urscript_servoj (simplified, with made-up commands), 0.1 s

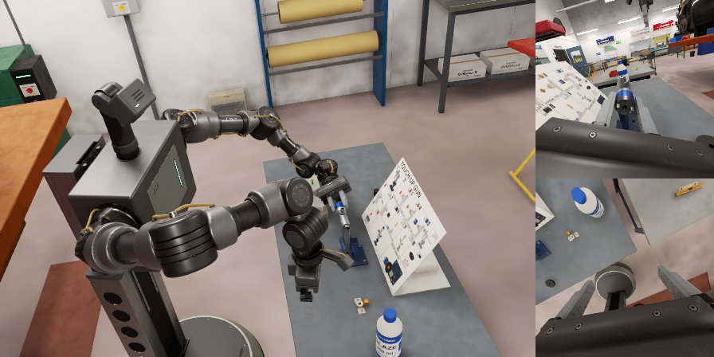R joints 125 28 -121 94 -75 30 152, 553 -258 1075, 0 0 -100, 0 -100 0, 110. L joints 58 50 -105 68 37 55 -125, 583 266 878, 27 -96 0, -86 -25 -44, 31. Torso joints 716. Base. Camera 681 -961 1967, -21 77 -61, 98 17 -12
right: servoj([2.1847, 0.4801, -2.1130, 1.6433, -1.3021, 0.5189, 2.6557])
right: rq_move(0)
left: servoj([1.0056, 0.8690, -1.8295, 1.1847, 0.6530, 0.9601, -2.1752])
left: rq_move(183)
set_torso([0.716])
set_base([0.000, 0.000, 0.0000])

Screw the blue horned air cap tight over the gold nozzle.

left: servoj([1.0130, 0.8706, -1.8389, 1.1884, 0.6501, 0.9552, -2.1835])
left: rq_move(207)
set_base([0.000, 0.000, -0.0002])
